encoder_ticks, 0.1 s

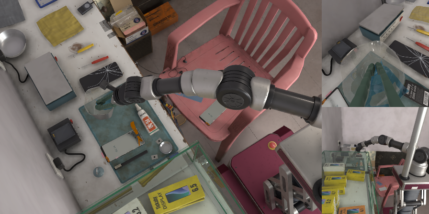R joints -39 81 15 40 -22 23 5, 657 612 965, 40 45 -80, 75 -66 0, 1. Torso joints 372. Camera 45 680 2442, 31 -16 -94, -52 -85 -2
1603,2966,2221,2508,1800,2309,2109,1,372

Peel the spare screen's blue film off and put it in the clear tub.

1603,2959,2218,2520,1800,2304,2113,0,372
